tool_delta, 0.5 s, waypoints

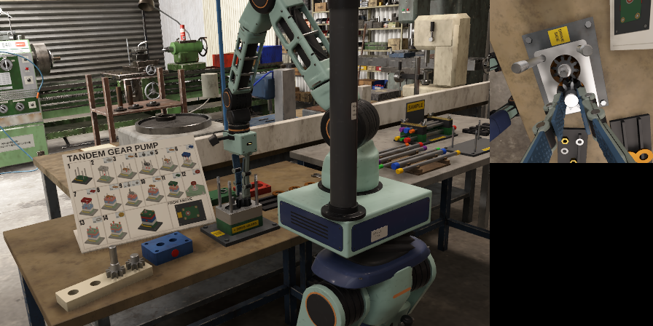R -32 480 1388, 0 100 0, -59 0 81, 21. Base. Camera 608, -1 27 96, 100 5 0

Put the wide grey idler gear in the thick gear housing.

R500500511500500500490 B500500500
